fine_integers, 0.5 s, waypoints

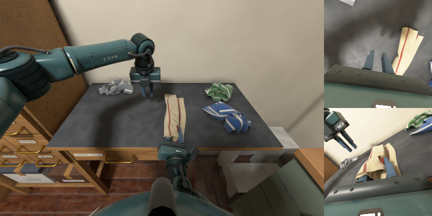R 437 -44 885, 100 0 -1, -1 -96 -29, 35. L 581 62 953, 17 0 -98, 0 -100 0, 22. Base. Head 0 42. Camera 113 0 1291, 74 0 -67, 0 -100 0
43655,-4400,88510,-20770,3147,-20490,3469,58146,6237,95345,-31259,82,-2735,2187,0,0,0,11,7346

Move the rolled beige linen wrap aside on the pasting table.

43689,-4712,89030,-19370,5177,-19199,2522,58162,6226,95390,-31259,81,-2739,2187,-7,-5,1,4,7346
